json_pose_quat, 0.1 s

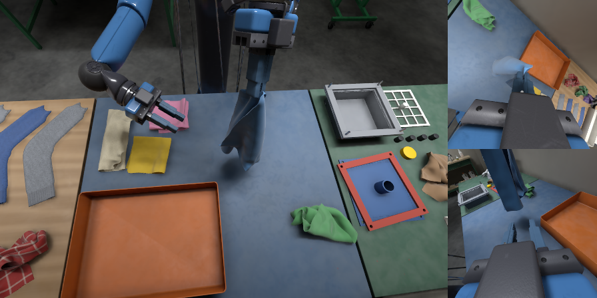R 460 -93 218, 36 86 -35, 92 -39 0, 30. L 486 87 400, 57 -3 -82, 40 -86 31, 3. Base. Camera 738 10 704, -39 5 -92, 0 100 6
{"right": {"position": [0.460, -0.093, 0.218], "rotation": [0.314, -0.685, -0.454, -0.475], "gripper": 0.030}, "left": {"position": [0.486, 0.087, 0.400], "rotation": [0.091, 0.922, 0.245, 0.287], "gripper": 0.003}, "base": [0.000, 0.000, 0.000]}

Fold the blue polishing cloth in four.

{"right": {"position": [0.475, -0.074, 0.226], "rotation": [0.328, -0.671, -0.466, -0.473]}, "left": {"gripper": 0.005}}
